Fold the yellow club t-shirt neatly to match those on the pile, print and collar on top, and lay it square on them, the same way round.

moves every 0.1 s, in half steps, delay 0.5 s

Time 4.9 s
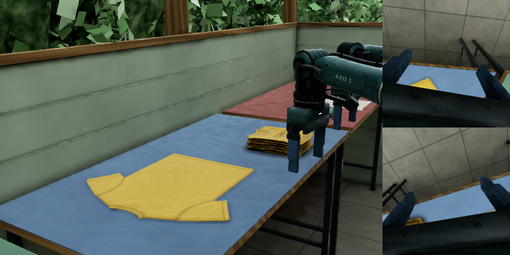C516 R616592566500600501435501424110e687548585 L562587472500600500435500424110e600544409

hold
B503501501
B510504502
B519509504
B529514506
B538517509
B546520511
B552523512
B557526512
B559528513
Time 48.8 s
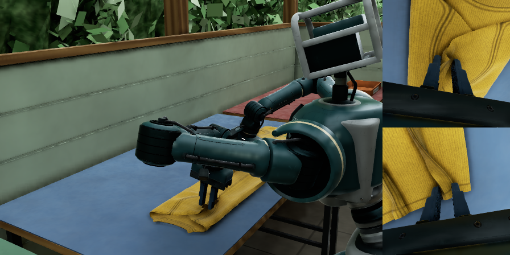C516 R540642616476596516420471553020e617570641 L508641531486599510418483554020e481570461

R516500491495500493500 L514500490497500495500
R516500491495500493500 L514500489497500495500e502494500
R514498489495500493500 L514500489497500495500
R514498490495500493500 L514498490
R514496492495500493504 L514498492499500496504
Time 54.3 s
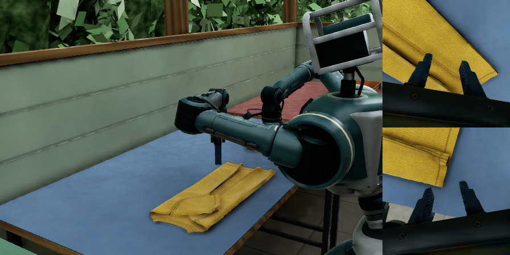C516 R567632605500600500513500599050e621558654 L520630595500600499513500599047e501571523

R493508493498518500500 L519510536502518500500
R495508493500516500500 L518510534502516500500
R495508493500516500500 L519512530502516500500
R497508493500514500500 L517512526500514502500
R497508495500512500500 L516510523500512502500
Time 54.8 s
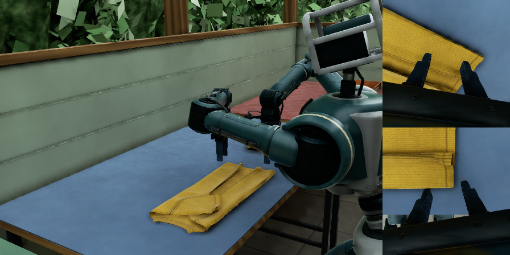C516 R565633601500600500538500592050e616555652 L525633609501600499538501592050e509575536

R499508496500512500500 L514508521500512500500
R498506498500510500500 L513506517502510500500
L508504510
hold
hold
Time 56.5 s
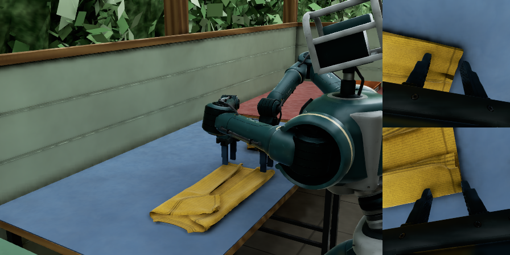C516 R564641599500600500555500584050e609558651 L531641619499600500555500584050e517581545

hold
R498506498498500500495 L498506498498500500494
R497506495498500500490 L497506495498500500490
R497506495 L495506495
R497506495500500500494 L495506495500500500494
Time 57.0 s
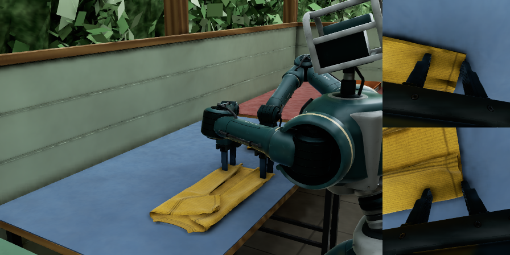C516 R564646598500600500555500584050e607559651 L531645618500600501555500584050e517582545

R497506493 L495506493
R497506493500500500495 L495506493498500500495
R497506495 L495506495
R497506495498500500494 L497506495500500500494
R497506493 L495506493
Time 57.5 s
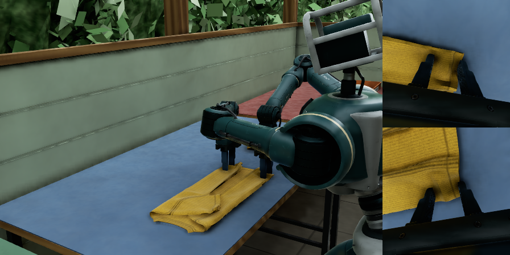C516 R563646598500600500555500584036e606559650 L531645617500600500555500584036e516582544

R497506495498500500495 L495506495498500500495
R497506495 L495506495498500500500
R497506495500500500493 L497506495500500500494
R495506493 L495506493
R495506493498500498492 L495506493498500500492
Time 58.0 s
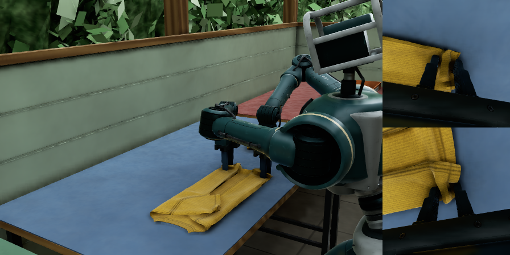C516 R562646596499600500555500584025e604559650 L530645616500600501555500584025e514582542

R495506493498500498492 L493506493498500500492
R495506493 L493506493
L495506493
hold
hold
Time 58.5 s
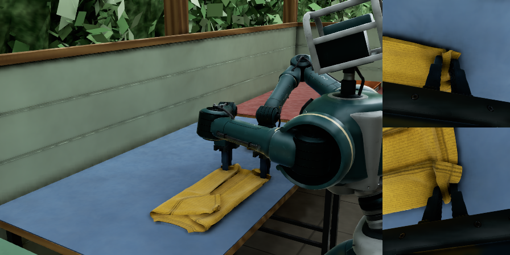C516 R561645595499600501555500584012e602559649 L529645615500600501555500584012e513582541

hold
R500498498 L498500498
R498492498e504488499 L498492498
R498484498 L498484500
R498478498 L498478498
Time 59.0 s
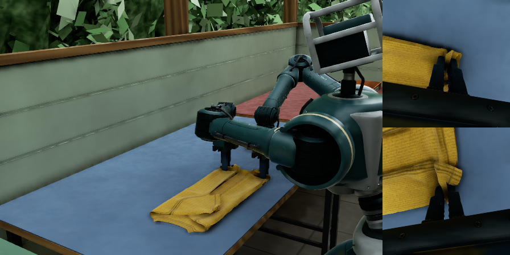C516 R561645594500600501555500584009e601559648 L528645614500600500555500584008e512582540

R498474498 L498474498
R498470498 L496472497
R497466495502500498500 L495466495502500498500
R496462491 L496462491505500497500e489474486
R490458486505500497500 L492458486505500497500
R491456484505500497500 L489456484
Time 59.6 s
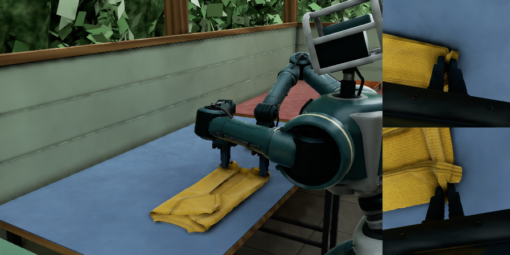C516 R560642593500600500555500584008e602556648 L528642613500600500555500584008e512580540

R487456481505500497500 L487456481505500497500
R488456479505500497500 L487456481
R486458477505500497500 L484458479505500497500
R486462479505500497500 L486460479505500495500
R484466477505500495500 L484466477505500495500
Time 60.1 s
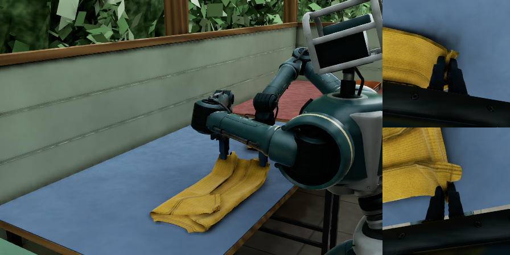C516 R559631591502600503555497584008e601550644 L526631611502600503555497584008e509574535

R485470475507500495500 L484468477507500497500
R485472475507500497500 L483472474507500497500e482484464
R484474477505500497500 L485474475505500497500
R484476477505500497500e480480468 L484476477505502497500
R486480477505500497500 L484480477505502497500
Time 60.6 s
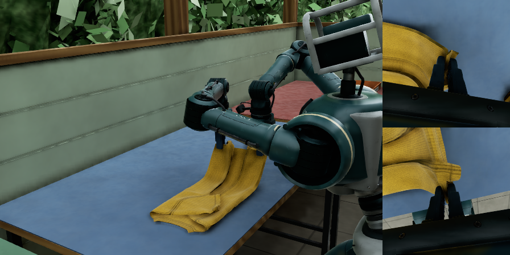C516 R555620585505600507555491583008e596544637 L522620605505600507554491583008e503570527

R486484477503500496500 L486482479503500496500
R489488482502500498500 L487486483
R494492491 L494492491502500498500
hold
hold
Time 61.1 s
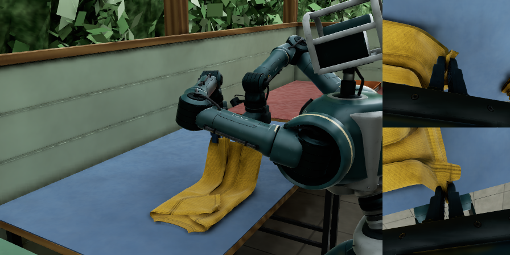C516 R551612579508599513554485583008e590539628 L518613598508599513555485582008e499567517

R500502500
hold
R500500500500500498500
R500500500
B500502500
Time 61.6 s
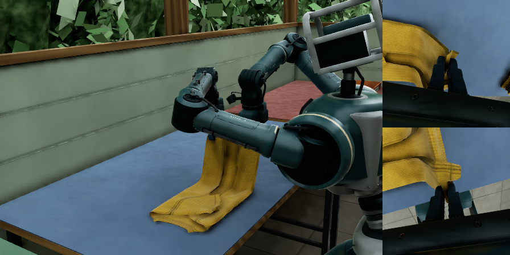C516 R549610576509599514554483582008e588538626 L516610595510598515554482582008e497567514

B500505500
B500511500
B500516500
B500521500
B500526500
B500530499
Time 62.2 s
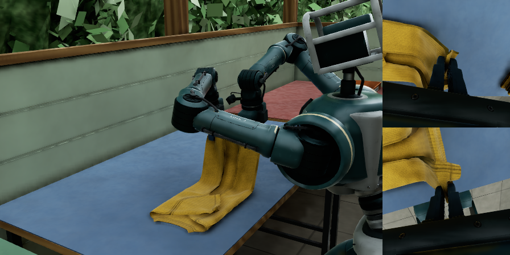C516 R548610575510599514554483582008e587538625 L516610595510598514554483582008e497567513

L498500498 B500532499
B500534500
B500536500
B500536499
B500535499
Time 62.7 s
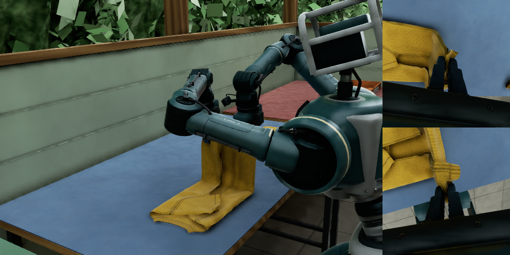C516 R542610566510599514554483582008e580538614 L510610586510598514554483582008e490567503

B500534500
B500531500
B500528499
B500524499
B500520500
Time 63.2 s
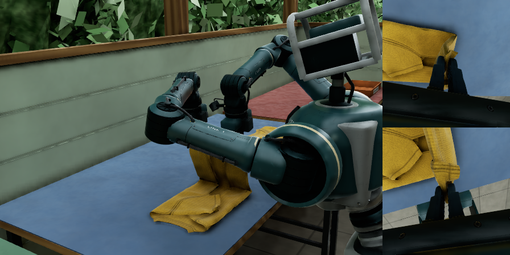C516 R532610550510599514554483582008e570538598 L499610570510598515554483582008e480567487

B500515500
B500510500
hold
hold
hold
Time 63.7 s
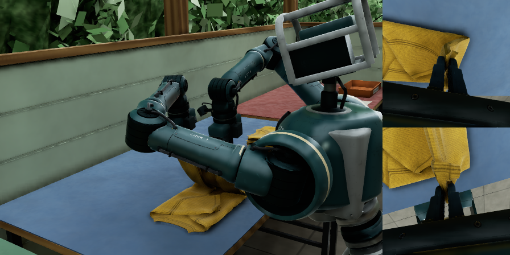C516 R523610537510598514554483582008e562538586 L491610557510598515555482582008e472567475

hold
hold
hold
hold
hold
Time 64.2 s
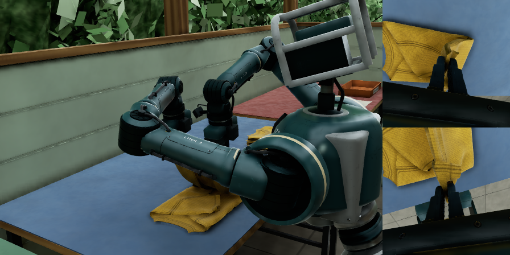C516 R521610535510598514554483582008e560538584 L489610554510598515555483582008e470567473

Re497508506
Re491522513
Re486530518
R498502498e484528511 L498502498
R494506491504500499500e479514492 L494506491504500499500
R489510484507500495500 L489510484507500495500
R484514477507500493500 L486512477507500493500
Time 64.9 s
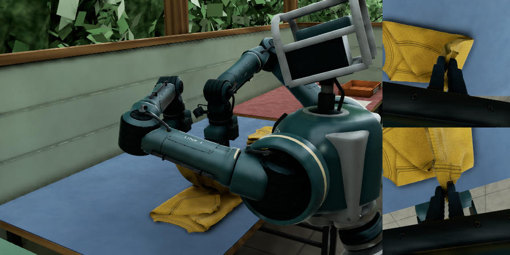C516 R521610534510598514554483582008e560540585 L489610554510598515555483582008e470567473

R484516477509500494500 L484516477507500493500
R484520477509500494500 L482520476509498494500
R485522475509500494500 L483520474511498494500
R483524474511500494500 L483524474511500494500
R485526475512498492500 L484526477512500492500
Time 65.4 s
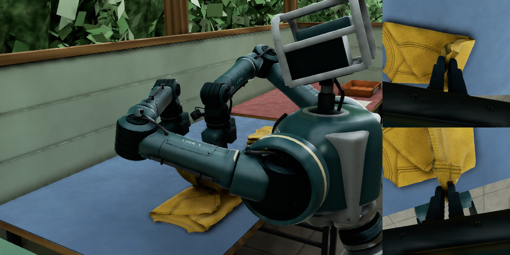C516 R519612531513598518554478581008e553544582 L487612551512597518554478581008e468570468

R485530475512498492500 L484530477512500492500
R484532477514500492500 L484532477512500492500
R486534479514500492500 L486534479514500492500e495528450
R488536479512500492500 L488534479514500492500
R490536480512500492500 L487534481512500492500
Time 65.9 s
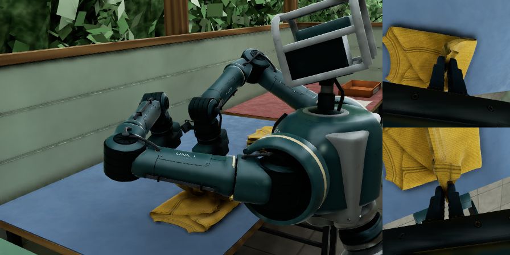C516 R515618525519594528551466579008e543547570 L482618544518594528552466579008e464577455

R489534482511500494500 L487534483512500492500
R490532486509500494500 L490532486510500492500
R492530486509500496500 L492530486509500494500
R494528489507500495500 L492526488507500495500
R494524491507500495500 L492524490507500495500
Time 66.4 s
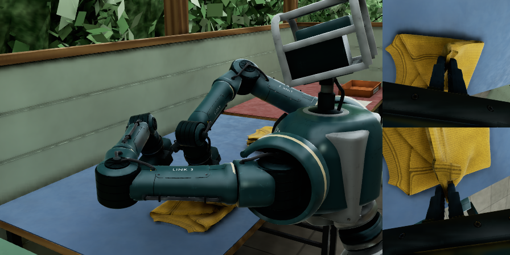C516 R511628519526588539548453574008e535553556 L479628539525589539549453574008e462586442

R495520493505500497500e485542493 L493522493507500495500
R497516493505500497500e485548501 L495518493
Re492528500
R500502498
hold
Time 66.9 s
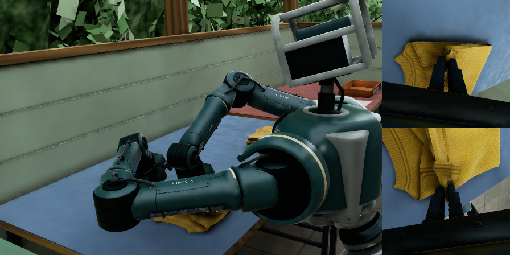C516 R509635515531583546546444570008e530560547 L476635535530583546546445570008e463593435

hold
R500504500495500503508 L500504502495500503508
R500508500491500506516 L500508502491500506516
R498508500488500508500 L500508500488500508500
R498506498488500508500 L498506498488498508500
R498504498486500510500 L499506496488500508500
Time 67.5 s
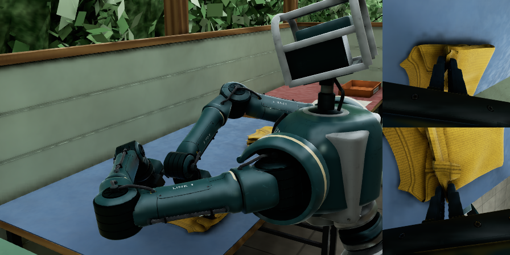C516 R508638515532582548545442568008e528567547 L476638534531582548545443569008e464594433

R496504497484500509500 L499506494486500510500e497478518
R495504493484500509500 L497504495484500509500
R496502491486500510500 L495502493484500509500
R493502493488500510500 L494502491486500510500
R494502491488500508500 L494502491490500508500
